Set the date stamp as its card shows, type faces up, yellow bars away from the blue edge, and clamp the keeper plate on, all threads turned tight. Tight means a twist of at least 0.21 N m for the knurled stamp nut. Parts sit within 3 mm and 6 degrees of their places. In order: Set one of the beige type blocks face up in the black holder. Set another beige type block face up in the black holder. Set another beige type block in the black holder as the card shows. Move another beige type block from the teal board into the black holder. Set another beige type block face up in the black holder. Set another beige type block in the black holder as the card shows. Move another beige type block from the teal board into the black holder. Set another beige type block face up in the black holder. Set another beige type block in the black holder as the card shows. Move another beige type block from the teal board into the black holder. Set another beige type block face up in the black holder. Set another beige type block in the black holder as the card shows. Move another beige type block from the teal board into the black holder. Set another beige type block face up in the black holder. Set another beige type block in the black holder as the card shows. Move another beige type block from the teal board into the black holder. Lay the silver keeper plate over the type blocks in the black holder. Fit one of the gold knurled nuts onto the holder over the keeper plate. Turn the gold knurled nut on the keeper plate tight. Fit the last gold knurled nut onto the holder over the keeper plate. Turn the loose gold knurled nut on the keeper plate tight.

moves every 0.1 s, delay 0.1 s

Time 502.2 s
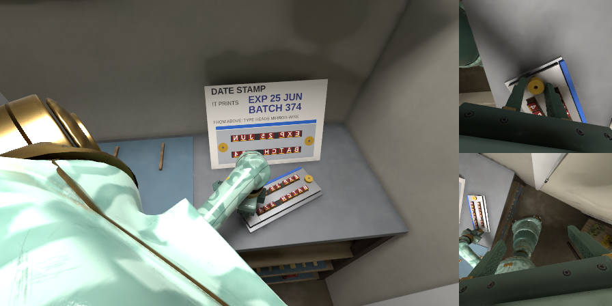C551 R614535257502600503569501428110e607492184 L513665327500600500523500597033e465616273 E546551

L500500500500560500500
L500500500500561499500e472498532
L500500500499561499500
L500500500499561500500
L500500500500561500500
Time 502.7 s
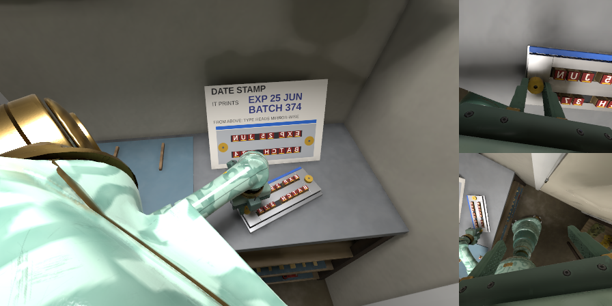C551 R614535257502600503569501428110e607492184 L513665327500600500597500524026e454615286 E546551

L500500500500561500500
L500500500500561500500
L500500500500553500510
L500500500500512500507
L500500500500467500500
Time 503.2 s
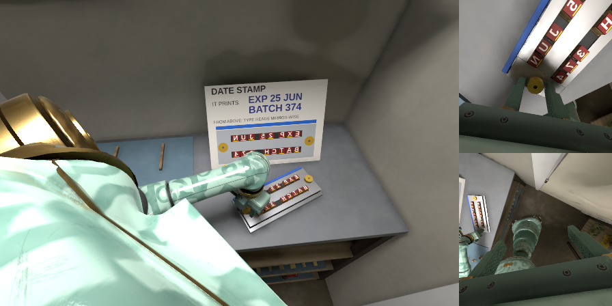C551 R614535257502600503569501428110e607492184 L513665327500600500573500432036e445610301 E546551

L500499499500443500500
L500499500500439500500
L500500500500439500500
L500500500501439500500
L499500500501438501500e522506468
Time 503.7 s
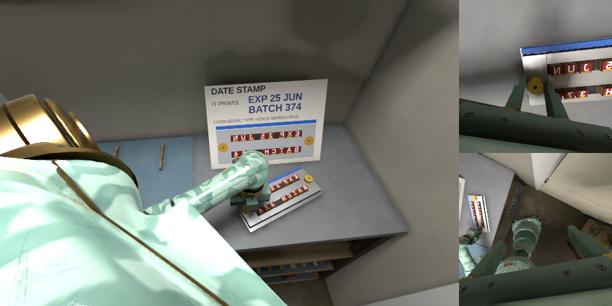C551 R614535257502600503569501428110e607492184 L514665327501600499599500515033e452615289 E546551

L499499500501439501500
L500499500501439500500
L500499499500443500500e523499476
L500500499500464501500
L500500500501486501500
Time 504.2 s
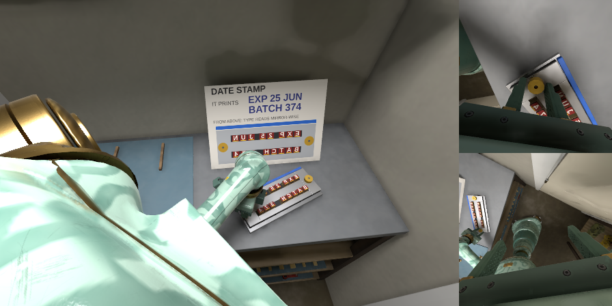C551 R614535257502600503569501428110e606492184 L513665327501600499532500595033e465616273 E546551

hold
hold
hold
hold
L500499500500525500467e494501506
L500499500500550500500
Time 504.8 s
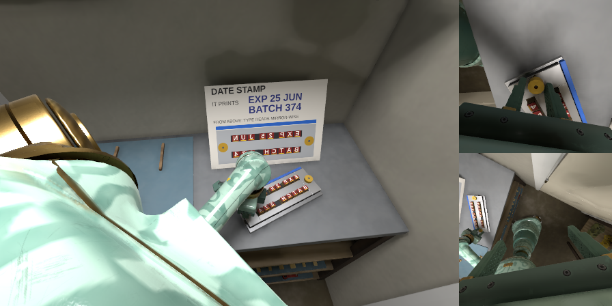C551 R614535257502600503569501428110e607492184 L513666327500600500523500597033e466616272 E546551

L499500500499561500500
L499500500499562499500
L499500500500562500500e473496534
L500500500500562500500
L500500501500561500500
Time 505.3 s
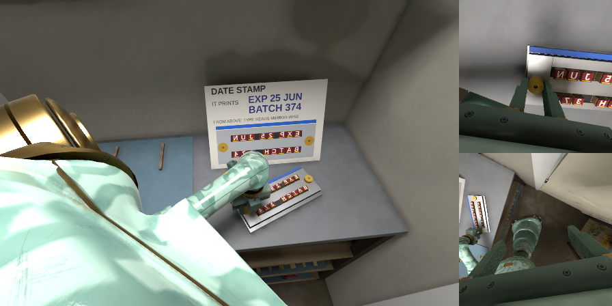C551 R614535257502600503569501428110e607492184 L513665327500600500597500524026e454616285 E546551

L500500501499561500500
L500500501500562500500
L500500501500554500510
L500500500500512500507
L500500500500467500500
